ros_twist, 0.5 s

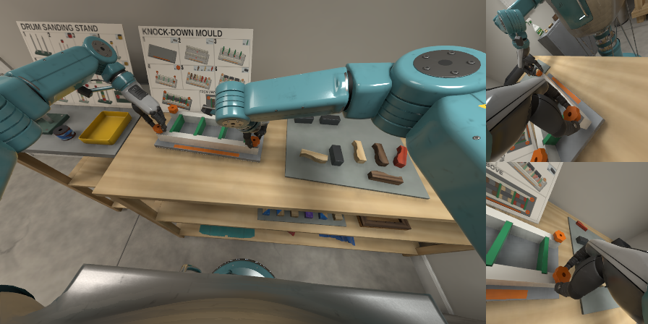R 519 -7 900, 0 0 -100, 80 -60 0, 17, tips 14 25 124, 15 68 125, 6 45 63. L 556 323 902, 0 -1 -100, 34 94 -1, 19, tips 14 -23 124, 15 -67 126, 7 -45 62. Base. Camera 165 5 1289, 57 4 -82, 7 -100 0

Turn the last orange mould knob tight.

right_twist: {linear: {x: 0.003, y: 0.003, z: 0.001}, angular: {x: 0.01, y: 0.01, z: 0.95}}
right_gripper: {position: 0.022}
right_thumb: {thumb_x: -0.012, thumb_y: -0.041, thumb_z: 0.008}
right_index: {index_x: -0.005, index_y: 0.038, index_z: 0.009}
right_middle: {middle_x: 0.000, middle_y: 0.000, middle_z: 0.000}
left_twist: {linear: {x: 0.002, y: 0.001, z: -0.001}, angular: {x: 0.02, y: 0.01, z: 0.99}}
left_gripper: {position: 0.023}
left_thumb: {thumb_x: -0.004, thumb_y: 0.033, thumb_z: 0.005}
left_index: {index_x: -0.004, index_y: -0.030, index_z: 0.006}
left_middle: {middle_x: 0.000, middle_y: 0.000, middle_z: 0.000}
cmd_vel: {linear: {x: 0.000, y: 0.000}, angular: {z: 0.000}}
